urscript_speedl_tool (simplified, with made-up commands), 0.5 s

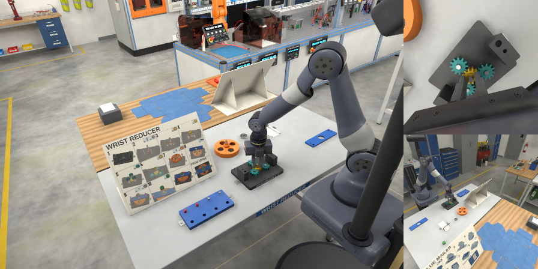R 185 785 897, 1 100 1, 100 -1 1, 20. Base. Camera 834, -4 56 83, 100 8 0

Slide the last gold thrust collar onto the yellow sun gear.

speedl(in_tool([0.000, 0.000, 0.000, 0.01, -0.01, 0.00]), a=5)
rq_move(173)
set_base([0.000, 0.000, 0.000])
